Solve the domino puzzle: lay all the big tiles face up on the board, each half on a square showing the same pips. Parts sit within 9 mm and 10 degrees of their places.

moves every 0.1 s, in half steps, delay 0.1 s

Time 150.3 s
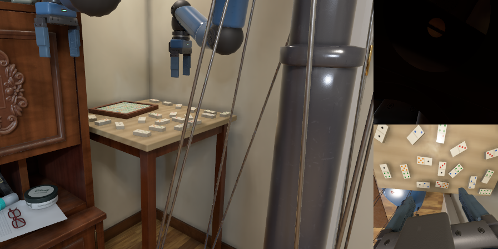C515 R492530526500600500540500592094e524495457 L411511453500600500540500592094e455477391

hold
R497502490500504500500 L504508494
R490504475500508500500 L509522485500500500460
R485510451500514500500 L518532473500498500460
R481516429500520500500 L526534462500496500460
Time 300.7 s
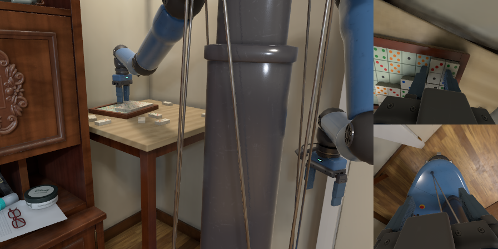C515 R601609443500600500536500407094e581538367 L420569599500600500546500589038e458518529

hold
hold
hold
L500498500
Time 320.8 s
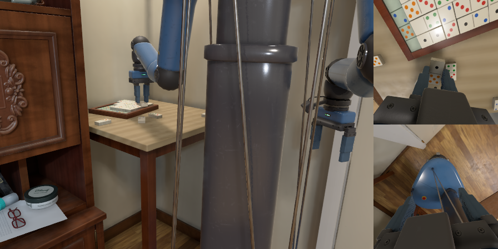C515 R601575443500600500536500407094e580504367 L449560552500600500580500560028e483524483

L434486567502396500500
L434484569500398502500
L432482569500398502500
L432482569502396502500
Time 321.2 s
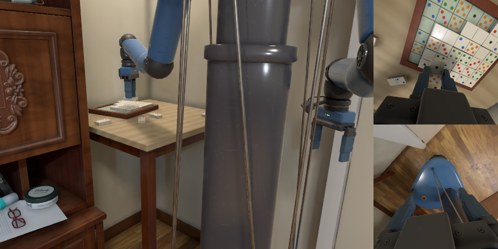C515 R601575443500600500536500407094e580504367 L434557567500600499514501599028e473516500

L434482569502396500500
L436480566502400500500
L440480562502408502500
L451482549500426502500
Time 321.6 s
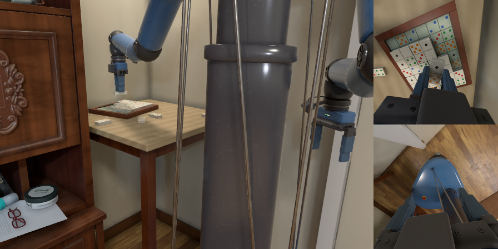C515 R601575443500600500536500407094e580504367 L419553582501600499440501580028e461502515

L464486534500444502500
L481492519502468502500
L495496508502488500500
hold
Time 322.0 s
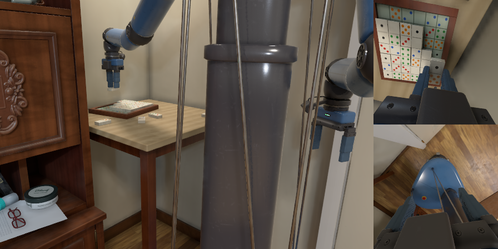C515 R601575443500600500536500407094e580504367 L411551590500600500412500547028e454489523

hold
L500500500
hold
L500500500
R500510500e500510500 L500510500e500510500
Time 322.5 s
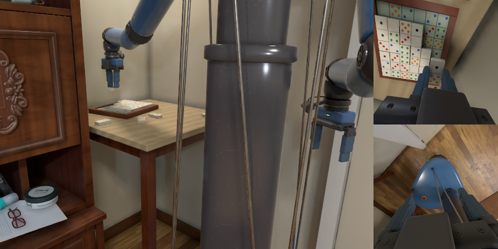C515 R601575443500600500536500407094e580504367 L411551591500600500411500546028e454489523

R500526500e500528500 L500526500e500526500
R500540500e500540500 L500538500e500540500
R500542500e500542500 L500542500e500542500
R500536500e500540500 L500538500e500540500
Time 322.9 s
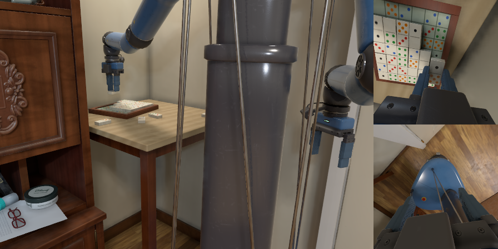C515 R601581443500600500536500407094e580509367 L411556591500600500411500546028e454494524

R500524500e500528500 L500524500e500530500
hold
hold
hold
